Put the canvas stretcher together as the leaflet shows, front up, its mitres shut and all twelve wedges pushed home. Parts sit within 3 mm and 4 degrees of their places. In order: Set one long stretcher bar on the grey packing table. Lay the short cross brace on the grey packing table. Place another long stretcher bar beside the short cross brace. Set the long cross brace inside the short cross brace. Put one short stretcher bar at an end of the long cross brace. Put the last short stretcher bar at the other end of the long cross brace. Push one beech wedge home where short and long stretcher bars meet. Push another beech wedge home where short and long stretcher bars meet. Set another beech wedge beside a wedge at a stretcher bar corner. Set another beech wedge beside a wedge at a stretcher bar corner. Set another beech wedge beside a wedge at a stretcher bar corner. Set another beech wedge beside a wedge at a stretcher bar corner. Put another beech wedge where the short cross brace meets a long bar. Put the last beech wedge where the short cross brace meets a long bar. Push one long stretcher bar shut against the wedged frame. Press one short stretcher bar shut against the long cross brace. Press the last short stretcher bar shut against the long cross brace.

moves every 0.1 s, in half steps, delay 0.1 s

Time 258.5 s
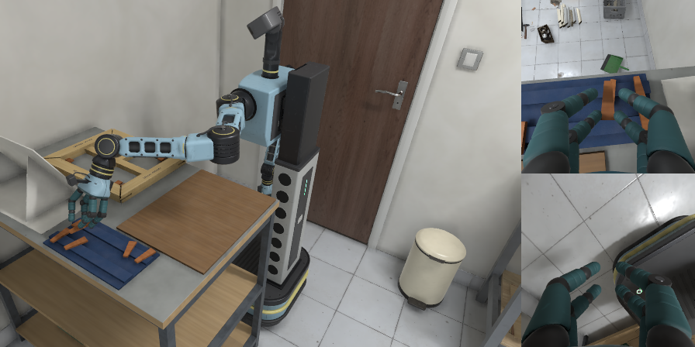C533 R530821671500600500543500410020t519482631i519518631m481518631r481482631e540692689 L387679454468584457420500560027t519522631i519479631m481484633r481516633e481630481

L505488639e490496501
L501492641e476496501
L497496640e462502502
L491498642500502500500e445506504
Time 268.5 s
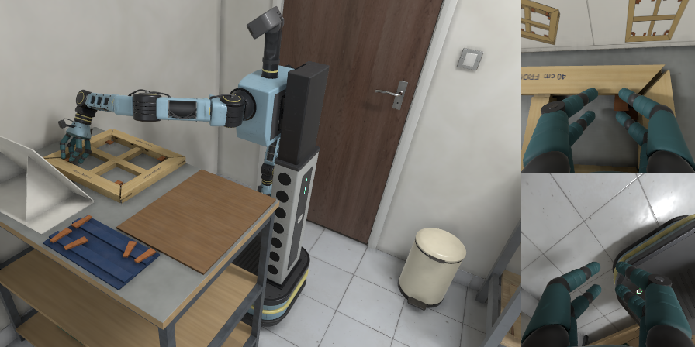C533 R530821671500600500543500410020t519482631i519518631m481518631r481482631e540692689 L336692551476584452414504550027t519522631i519479631m481473631r481519631e414631539

L499462512
L486458519
L475464525
L477478524
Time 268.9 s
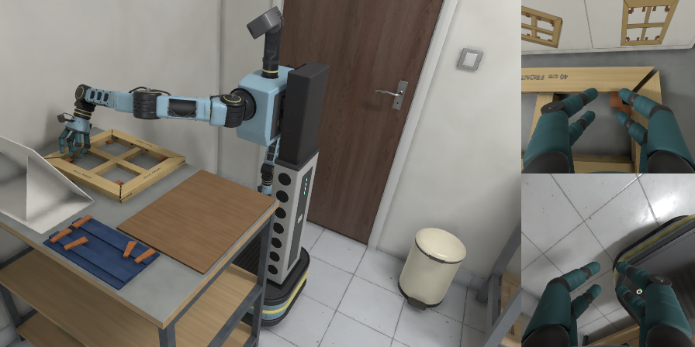C533 R530821671500600500543500410020t519482631i519518631m481518631r481482631e540692689 L334686554476584452414504550027t519522631i519479631m481473631r481519631e413630543

hold
L497494506
hold
hold
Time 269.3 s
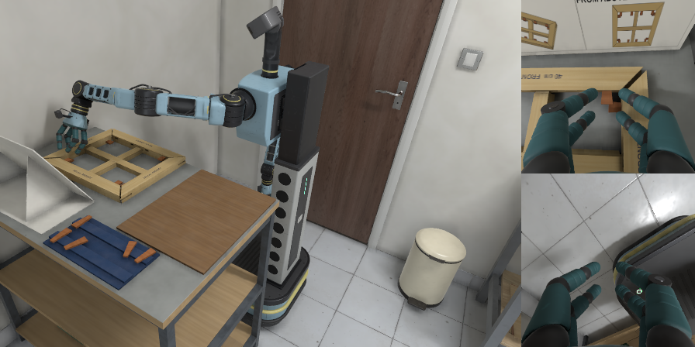C533 R530821671500600500543500410020t519482631i519518631m481518631r481482631e540692689 L332685556476584452414504550027t519522631i519479631m481473631r481519631e413630547

hold
L531494475502472500500t500495500i500504500m500512500r500496500
L562488450504442498500
L584486429506420499500t500495500i500504500m500512500r500496500
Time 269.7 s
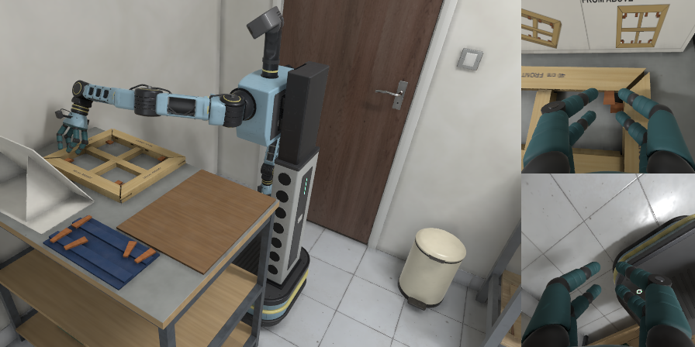C533 R530821671500600500543500410020t519482631i519518631m481518631r481482631e540692689 L334685555479584451410504544023t519520631i519480631m481477631r481518631e413630547

L593488420506412499500t500495500i500504500m500505500r500497500
L595492418506410499500t500499500i500501500m500501500r500499500
L594494416506408499500t500494498i500509497m500509497r500491497
L594496416506408499500t500499500i500503500m500501500r500499500e523498422
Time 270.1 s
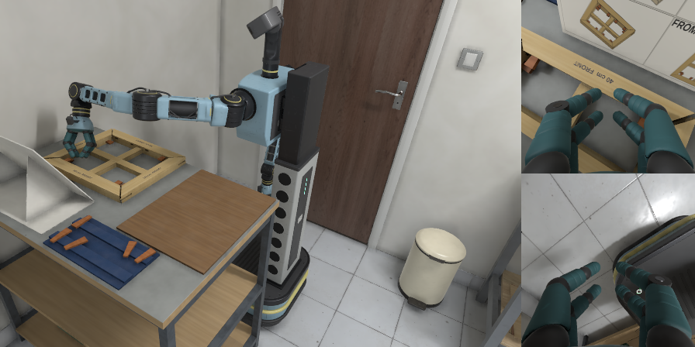C533 R530821671500600500543500410020t519482631i519518631m481518631r481482631e540692689 L351683540506587451400502491014t519514631i519484631m481486631r481514631e416629532

L592496413506406501500t500495498i500508497m500508497r500493497e529500417
L592496411506406501500t500491497i500513495m500513494r500487495e534504413
L590496411506408501500t500501501i500498501m500497501r500503501e546508408
L588496409504408500500t500504502e550510411
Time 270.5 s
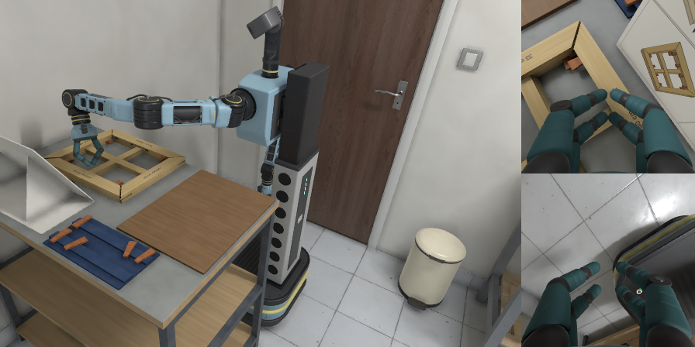C533 R530821671500600500543500410020t519482631i519518631m481518631r481482631e540692688 L366683527527589463418502443000t519508629i519494628m481494628r481507628e421629517

L587496407504408502500r500507503
L585498405504408502500i500496502
L578498408502412504500
L565500425502428502500
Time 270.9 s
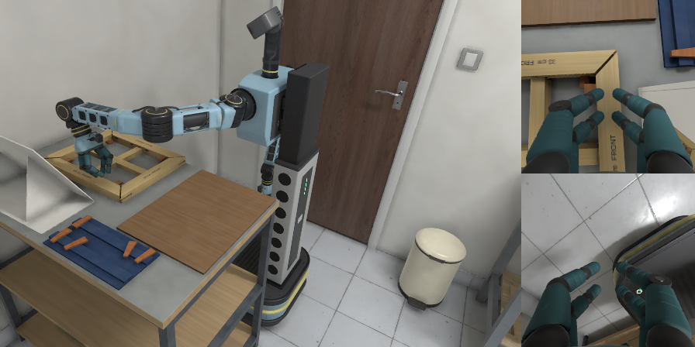C533 R530821671500600500543500410020t519482631i519518631m481518631r481482631e540692689 L380683512539590483456502410011t519514631i519486631m481486631r481513631e432632502

L546500445500446502500
L534500461500462500500
L528502469500470500500
L526500469500472500500
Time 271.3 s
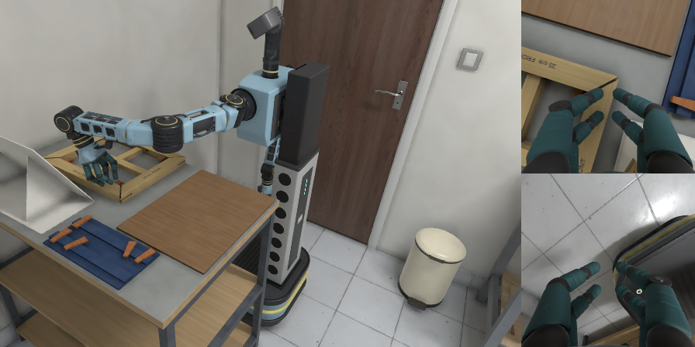C533 R530821671500600500543500410020t519482631i519518631m481518631r481482631e540692689 L386683504541591494481502402011t519514631i519486631m481486631r481514631e439634496

L526498469500472502500
Re500500500 L533496455500462502500e537498474
L547498435500444504500
L560500410498424504500
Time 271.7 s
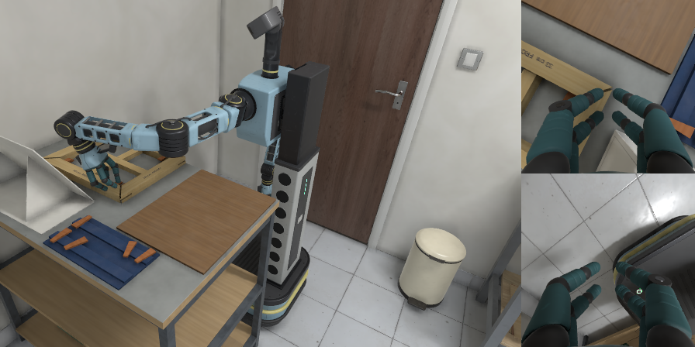C533 R530821671500600500543500410020t519482631i519518631m481518631r481482631e540692689 L391684498541591503501503400011t519514631i519486631m481486631r481514631e445634492

L568498395495412506500
L568500393495410506500
L566504393495410506500
L564504392495410506500
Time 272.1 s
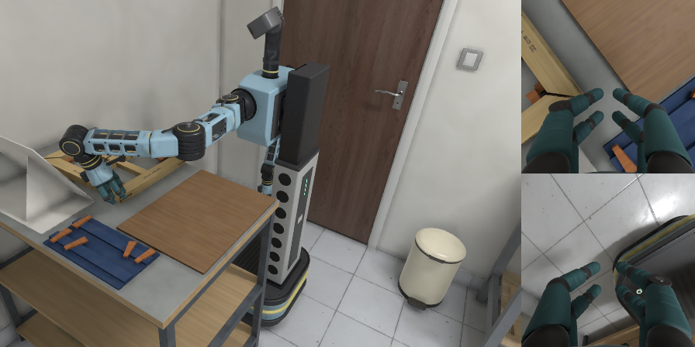C533 R530821671500600500543500410020t519482631i519518631m481518631r481482631e540692689 L401684481532593519549501413011t519514631i519486631m481486631r481514631e459632485

L564506390496410504500
L562506390494410503500
L560508390494410503500
L560510390494412501500
